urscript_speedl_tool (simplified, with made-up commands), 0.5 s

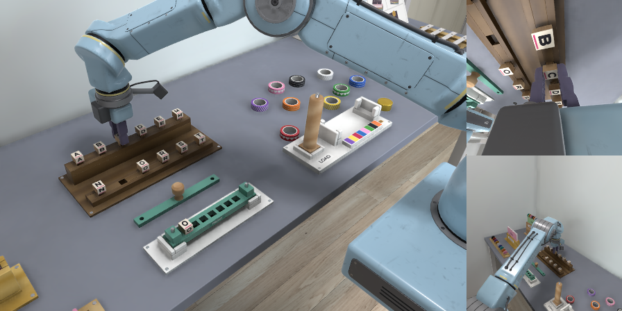R -223 510 688, 0 100 0, -67 0 75, 19. Camera 575, 1 63 78, 100 -1 0

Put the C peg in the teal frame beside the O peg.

speedl(in_tool([0.002, -0.037, -0.051, 0.00, 0.00, 0.00]), a=5)
rq_move(255)
